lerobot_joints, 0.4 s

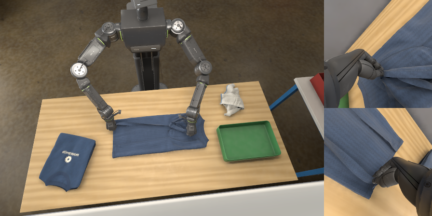R joints 78 44 -120 80 74 -40 48, 520 -275 31, -38 0 -92, 92 0 -38, 0, tips 13 34 105, 19 43 106, 5 43 105, -11 38 102, -23 40 92. L joints 59 34 -78 61 53 -46 33, 639 244 59, -12 0 -99, -99 4 12, 0, tips 12 -32 105, 18 -43 106, 3 -39 106, -11 -38 103, -23 -40 91. Torso joints 819. Base. Camera 1037 3 1320, -44 6 -90, 11 99 1
{"right_j1.pos": 78.4, "right_j2.pos": 44.2, "right_j3.pos": -120.2, "right_j4.pos": 79.5, "right_j5.pos": 73.9, "right_j6.pos": -40.0, "right_j7.pos": 48.2, "right_grip.pos": 0, "right_thumb_x.pos": 13.2, "right_thumb_y.pos": 33.7, "right_thumb_z.pos": 104.7, "right_index_x.pos": 18.6, "right_index_y.pos": 43.5, "right_index_z.pos": 105.9, "right_middle_x.pos": 4.6, "right_middle_y.pos": 42.8, "right_middle_z.pos": 105.4, "right_ring_x.pos": -10.6, "right_ring_y.pos": 38.0, "right_ring_z.pos": 102.3, "right_little_x.pos": -22.8, "right_little_y.pos": 39.5, "right_little_z.pos": 92.0, "left_j1.pos": 58.7, "left_j2.pos": 34.3, "left_j3.pos": -77.9, "left_j4.pos": 60.8, "left_j5.pos": 53.5, "left_j6.pos": -45.6, "left_j7.pos": 33.4, "left_grip.pos": 0, "left_thumb_x.pos": 12.3, "left_thumb_y.pos": -32.3, "left_thumb_z.pos": 105.1, "left_index_x.pos": 18.1, "left_index_y.pos": -42.6, "left_index_z.pos": 105.7, "left_middle_x.pos": 3.0, "left_middle_y.pos": -39.2, "left_middle_z.pos": 106.0, "left_ring_x.pos": -10.6, "left_ring_y.pos": -38.3, "left_ring_z.pos": 102.5, "left_little_x.pos": -22.8, "left_little_y.pos": -39.7, "left_little_z.pos": 91.3, "t1.pos": 819.3, "forward.pos": 0.0, "left.pos": 0.0, "turn_left.pos": 0.0}

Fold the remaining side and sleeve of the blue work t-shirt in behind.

{"right_j1.pos": 76.8, "right_j2.pos": 40.7, "right_j3.pos": -118.5, "right_j4.pos": 72.2, "right_j5.pos": 80.4, "right_j6.pos": -41.3, "right_j7.pos": 41.2, "right_grip.pos": 1, "right_thumb_x.pos": 18.9, "right_thumb_y.pos": 72.1, "right_thumb_z.pos": 79.5, "right_index_x.pos": 14.8, "right_index_y.pos": 19.0, "right_index_z.pos": 92.3, "right_middle_x.pos": 4.1, "right_middle_y.pos": 31.3, "right_middle_z.pos": 98.8, "right_ring_x.pos": -10.6, "right_ring_y.pos": 38.7, "right_ring_z.pos": 102.3, "right_little_x.pos": -23.2, "right_little_y.pos": 40.0, "right_little_z.pos": 92.0, "left_j1.pos": 59.3, "left_j2.pos": 23.4, "left_j3.pos": -76.1, "left_j4.pos": 39.0, "left_j5.pos": 61.2, "left_j6.pos": -38.4, "left_j7.pos": 17.4, "left_grip.pos": 0, "left_thumb_x.pos": 18.4, "left_thumb_y.pos": -72.2, "left_thumb_z.pos": 79.9, "left_index_x.pos": 15.0, "left_index_y.pos": -18.7, "left_index_z.pos": 92.3, "left_middle_x.pos": 5.0, "left_middle_y.pos": -27.0, "left_middle_z.pos": 98.5, "left_ring_x.pos": -10.5, "left_ring_y.pos": -39.1, "left_ring_z.pos": 102.5, "left_little_x.pos": -22.7, "left_little_y.pos": -40.4, "left_little_z.pos": 92.2, "t1.pos": 819.3, "forward.pos": 0.0, "left.pos": 0.0, "turn_left.pos": 0.0}
